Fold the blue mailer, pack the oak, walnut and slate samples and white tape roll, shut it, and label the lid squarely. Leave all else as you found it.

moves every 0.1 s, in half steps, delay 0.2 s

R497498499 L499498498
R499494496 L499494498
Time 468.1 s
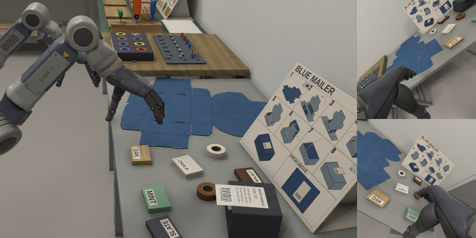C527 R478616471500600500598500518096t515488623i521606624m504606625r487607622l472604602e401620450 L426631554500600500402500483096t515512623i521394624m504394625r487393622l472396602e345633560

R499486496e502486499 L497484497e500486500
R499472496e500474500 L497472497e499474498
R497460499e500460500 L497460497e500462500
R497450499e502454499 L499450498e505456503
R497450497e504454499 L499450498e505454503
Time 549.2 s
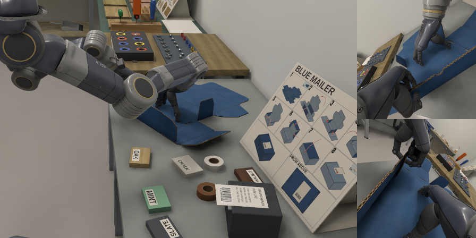C527 R499661571500600501446499584096t514483620i521610621m504614620r488614617l472611597e477610486 L464652575500600499424500435003t515468606i520447603m506454570r490460560l479460554e378637581

Ri500502499 Lt503499498i500499501l500499499
Rt501502501i500501500 Lt502501499i500498501r499498499
Rt501504502i500499501m500499502 L502504493m500502500r499499501l500500501
Lt501501499i499497501m501503501r500500502l500500502
Rt501503501i500499500 Lt501501500m500503502r500501503l500501503
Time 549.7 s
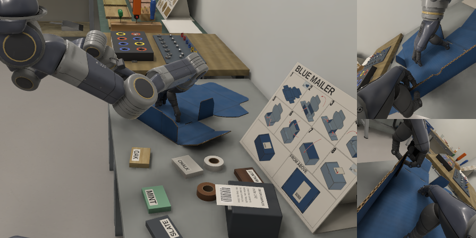C527 R499661572500600502446499584096t514482619i521612620m504613620r488614617l472611597e477610485 L464652574501600499424500435003t516467606i519445606m506453565r490458557l478459551e378637581

Rt501502500m500500501 Lt501500500i499495501m500502507r500501505l500501505
Rt501500500i500501499 Lt501499500i499496501m500501508
L500504500t501502500i499493501m500501508
Rt502501501m500499501 L499508504t499511500i498487500m500500507r500500502l500500502
Rt502502500 L501510508t498522504i497480505m500500508r500500502
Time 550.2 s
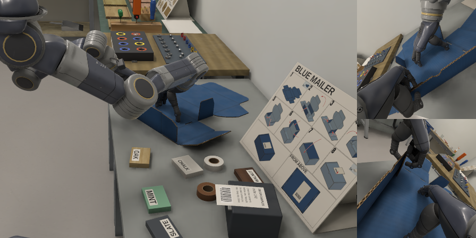C527 R499661571500600502446499584096t513482619i521611621m504613620r488614617l472611597e477610485 L464651574501600500424501435006t517469607i518439607m506456568r490459562l478460556e379637581

L498510513t497516504m500499509r500500502
L496508514t498509504m500499509r500500502l501500501
Rt502504502i500498501 L490506516m499499510
Rt501508503i500496502m500497502 L489504518m499499509
Rt501510503i500495502m500496502 L488500521m499499508r500501501l500501501
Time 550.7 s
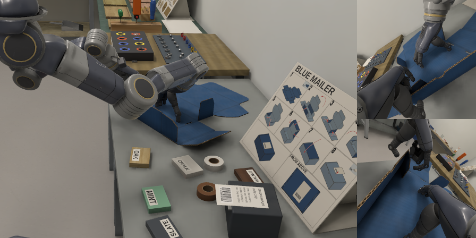C527 R499661571500600502446499584096t513482619i521611620m504614620r488614617l472611597e477610486 L465651575501600500424501435035t515488610i515419612m507457572r490459564l478460558e379637582

Rt501509503i500497501 L488490523m500499500
Rt501507502i500499500 L488478523m500501497e497494516
Rt501505502m500497502 L488472523m500501495
Rt501504502i500501500 L486462528t500498499m500500495l501500500
Rt501503501m500498501 L484458528500502500500m500500496
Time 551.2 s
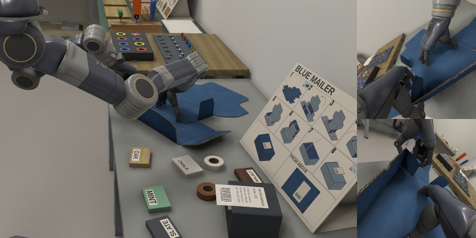C527 R499661571500600501446499584096t514483620i521608622m504614620r488614617l472611597e477610485 L462648581500600500424500435037t515489612i515418613m506456579r490460566l478461560e377637584

Rt501502501i500501500 L483468533502512499500
Rt501501500i500502499m500499501 L486484536501524497500t499500500
Rt501500500 L484490543503534495500t500501500
Ri500502499 L480488550502540493500
L480488555502544493500
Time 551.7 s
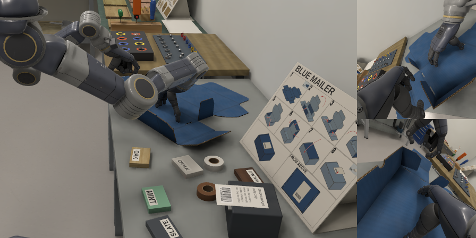C527 R499661572500600501446499584096t514482620i521610621m504613620r488614617l472611597e477610485 L459640589501600501418502442035t515487611i515418613m506457574r490460566l479461560e375635588

Rt501501500 L480492557502544493500
L483500560503544491500e461496517
Ri500499500 L486504561501544489500
Rt501504502i500498501 L487510563501544489500
Rt501506502i500498501m500498502 L488516562501544489500
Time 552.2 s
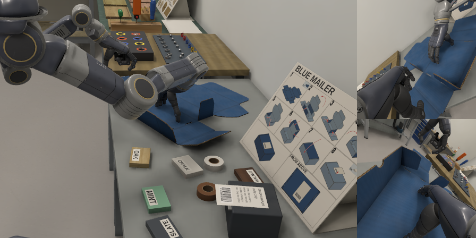C527 R499661572500600502446499584096t514482619i521611621m504613620r488614617l472611597e477610485 L454638604509600501403509478036t515488611i515418613m506457574r490460566l479461560e363636591

Rt501507503i500498501 L489522564500544487500
Rt501506502 L490526562500540487500
Rt501505501i500499500 L489536545499528492500
Rt501503501i500501500m500499501 L491542526501516496500
Rt501502501 L495530510
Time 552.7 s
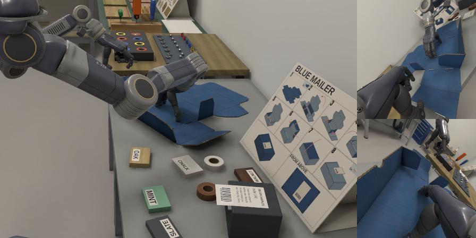C527 R499661572500600502446499584096t514482620i521610621m504613620r488614617l472611597e477610485 L451643621519598496403519518036t515488611i515418613m506457574r490460566l479461560e359632597

hold
Rt501501500
Rt501501500i500501499
Rt501500500m500500501 L500504500
L499526498
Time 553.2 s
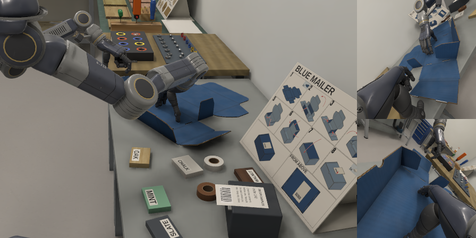C527 R499661572500600502446499584096t514482619i521610621m504613620r488614617l472611597e477610485 L450649625520598495405521524036t515488611i515418613m506457574r490460566l479461560e358633596

Rt501503501i500499500m500499501 L499548498500498500500
Rt501505502i500498501 L503552495
L506542492
Rt501505502m500498502 L510526486
L515510481
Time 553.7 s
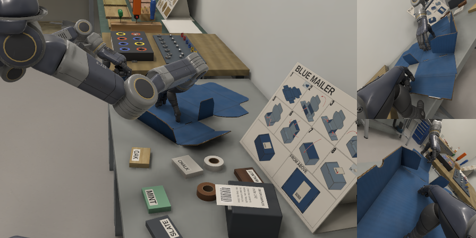C527 R499661572500600501446499584096t514482619i521610621m504613620r488614617l472611597e477610485 L451658624520598495405521523036t515488611i515418613m506457574r490460566l479461560e358635593

Rt501504501 L518494477
Rt501503501i500501500m500499501 L521480479
Rt501502501 L519462481e507488517
Rt501501500m500499501 L517448482e507484523
Rt501500500 L518442477
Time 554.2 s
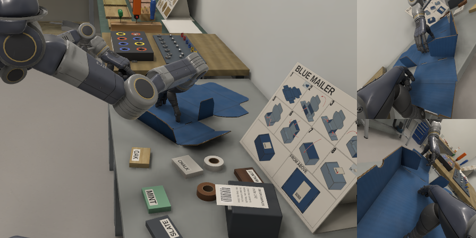C527 R499661572500600501446499584096t514482619i521611621m504613620r488614617l472611597e477610485 L455657619520598495405521523036t515488611i515418613m506457574r490460566l479461560e359636591

Ri500501499m500500501 L521440474
L526438471t500499501
L533436464
Rt501502501i500499500m500499501 L540438454498498501500
Rt501504502i500498501 L546442447500494500500
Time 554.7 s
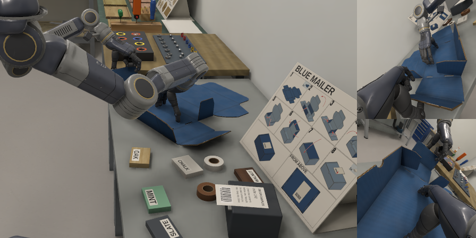C527 R499661572500600502446499584096t514482619i521611620m504613620r488614617l472611597e477610485 L461641613520598495405521524037t515489612i515418613m506457574r490460566l479461560e363632597

Rt501505502m500499502 L555454441500492500500
L559466435500490500500t500498499
L561480434500490500500
Rt501503501 L558494437500490500500t501498499e543486497
Rt501502501i500501500m500499501 L550504446500490500500
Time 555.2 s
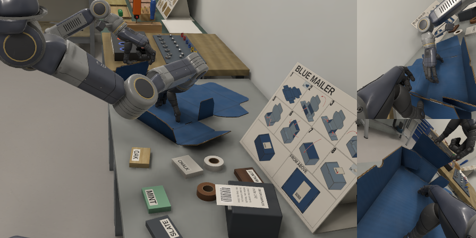C527 R499661572500600502446499584096t514482620i521610621m504613620r488614617l472611597e477610485 L475629597520598496404521517036t514488612i515418613m506457574r490460566l479461560e374626601

Rt501501500 L539510458500492500500
Rt501500500i500501499m500500501 L522508476
Ri500501499 L503502495t501500500
Rt501499500 L484492516499502498500
R497514497t501501500 L470482533500506500500
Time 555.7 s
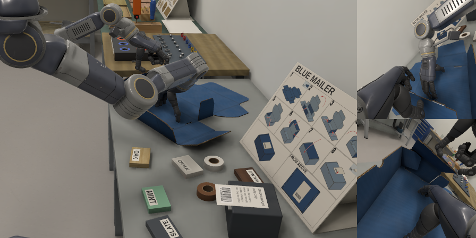C527 R499661572500600502446499584096t514482619i521611621m504613620r488614617l472611597e477610485 L485630586520598497403520511035t515487611i515418613m506457574r490460566l479461560e383624599

R499494496t501503501i500499501m500499501 L461468542501510502500t500501500
R499468498496498499500 L460458540501512502500t500501501
R500440500t501503501e517470501 L475458521502514508500
R499430498500498500500t501497499i500502499m500501500 L492464501502516512500
R499454496 L499478492
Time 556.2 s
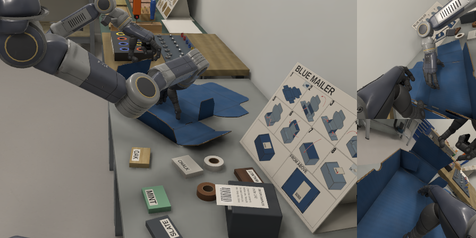C527 R499657572500600500445500584096t515484620i521611621m504612621r488614617l472611597e478609485 L477622595519598496404519519036t515488612i515418613m506457574r490460566l479461560e380622603

Rt500496499 L500492494501504504500
hold
hold
hold
hold
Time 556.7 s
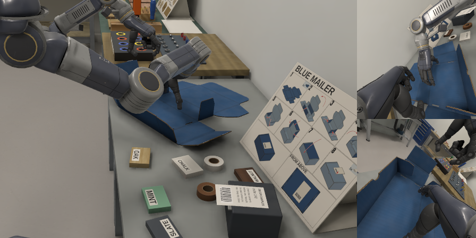C527 R500649572500600500445500583096t515481619i521613620m504613621r488614617l472611597e480605485 L477619594513599496404513525036t515488612i515418613m506457574r490460566l479461560e383617606

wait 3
Lt500501501i500498501m500500501
Lt501510506i500487503m500496512r500500505l500500501
Lt501526507i502472501m498473535r499492526l500500515
Lt500539498i504462496m498435538r495455547l497480540
Lt499536489i506466491m499422520r494420535l492438539
Lm500443501r496424513l489417508
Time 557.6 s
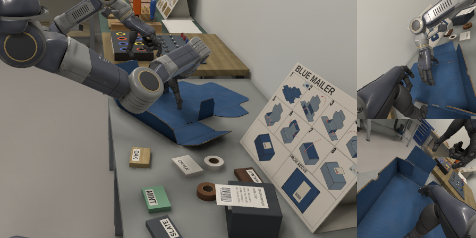C527 R499649572500600500445500583096t515481619i521613620m504613621r488614617l472611597e480605485 L477619594513599496404513525056t516499618i515404616m505452590r491460575l479462564e383617606

Lm500474494r504451492l492439489
Lt500503496m500489495r504485494l499473484
Lt500502498r503491495l501492492
Rm500499500 Lt500501499l501495493
Rt500501501i498498501m500484501r499491502l500499500
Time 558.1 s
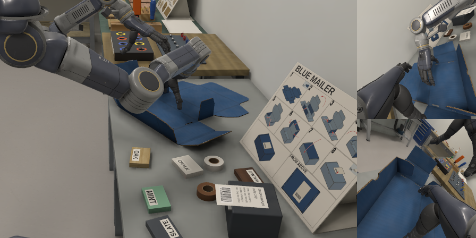C527 R499650572500600500445500583096t515481619i521613620m504613621r488614617l472611597e480605485 L477619594513599496404513525096t515536607i521371607m504372609r487374607l469379589e383617606

Rt500504503i496495503m500454491r499464501l502478509
Rt500507504i495494504m501439469r501435478l505445503
Ri496494503m502451456r503438454l507432476
Rm502476464r502465454l505453456
Rr501492472l502482462
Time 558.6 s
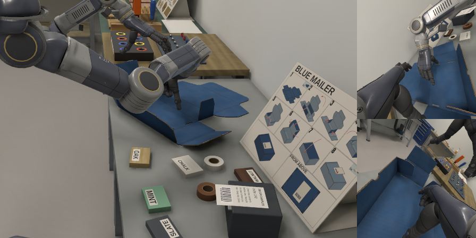C527 R499650572500600500445500583083t515485622i516608623m505557602r489560608l475571606e480605485 L477619594513599496404513525096t515536606i521370607m504370608r488369605l470377586e383617606

Rm500498494r501499492l500500483
Rr500500498l500500495
Rr500500498l500501497
Rm500500499r500500496l501500497
Rr500500498
Rr500500498
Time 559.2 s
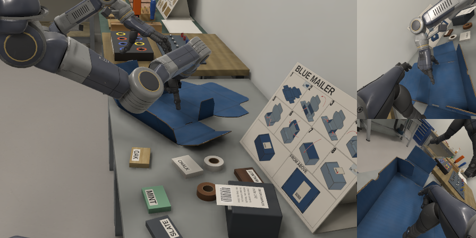C527 R499650572500600500445500583072t515487623i515605624m506544575r490540569l478539561e480605485 L477619594513599496404513525096t515536606i521370607m504370608r488369605l470377586e383617606

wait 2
R503486489500512500500t500505501i500495501 Lt500499502i500501502m500502502r500502502l501502502
R510474480500524500500t500515502i500485502 Lt500492508i500510509m500510509r500511509l502510510
R516464470500532500500t500516500i500484498 Lt500488510i500512510m500512510r500513510l501511510
R518458465500538500500t500513496i500487494 L500500494t500489508i500514510m500512509r500513509l500505505
R516460459500540500500t500510490i500492491 L512506477502510506500t500491505i500507504m500506504r500505504l500502502
